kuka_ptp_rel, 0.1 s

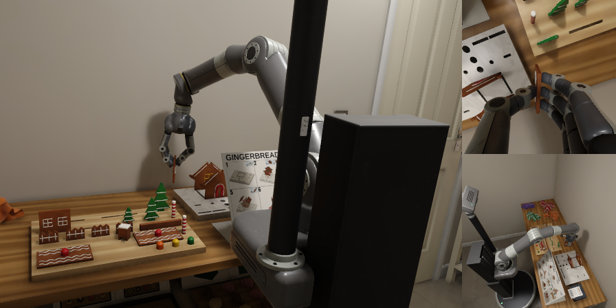R joints -2 47 19 68 -30 76 -77, 733 176 179, 3 10 -99, 27 96 11, 2, tips 0 -15 176, 30 10 178, 0 10 178, -30 10 178. Torso joints 803. Base. Camera -630 497 594, 90 -36 -26, -35 -93 7

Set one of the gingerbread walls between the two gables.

PTP_REL {A1 2.26, A2 0.64, A3 0.86, A4 -1.41, A5 -1.19, A6 2.09, A7 -8.33}
GRIP(0.0)
